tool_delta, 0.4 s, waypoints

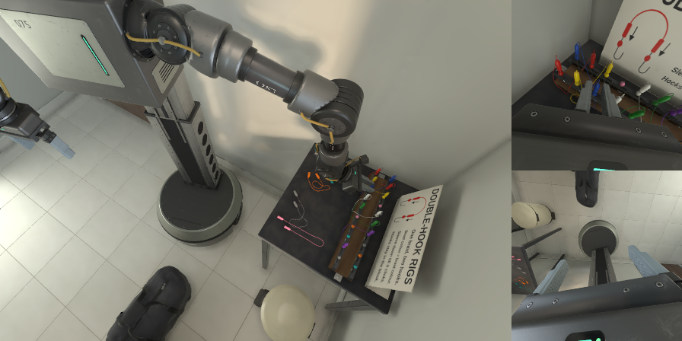R -532 500 355, 0 100 0, -97 0 25, 110. L 399 839 402, 83 54 -14, -17 0 -99, 18. Base. Camera 1689, -2 87 49, 100 3 0

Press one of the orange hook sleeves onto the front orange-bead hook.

R500500500 L501495448478461519500
